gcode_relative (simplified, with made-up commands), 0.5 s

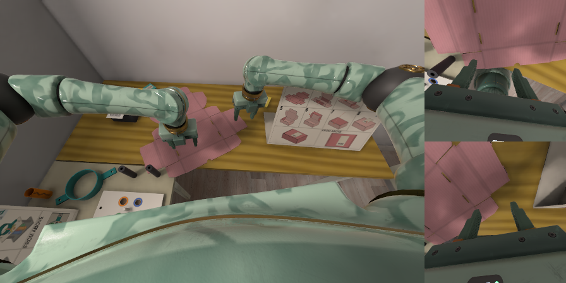R 470 -193 905, 0 0 -100, -1 -100 0, 59. L 372 59 910, 0 0 -100, 0 -100 0, 70. Base. Head -8 62. Camera 121 -9 1378, 47 -7 -88, -14 -99 0

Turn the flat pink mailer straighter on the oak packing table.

T1 G91 G1 X30.1 Y50.2 Z-67.7 A0.0 B0.0 C0.0 S0.0
T2 G91 G1 X57.5 Y80.6 Z-43.9 A0.0 B0.1 C-0.1 S0.0
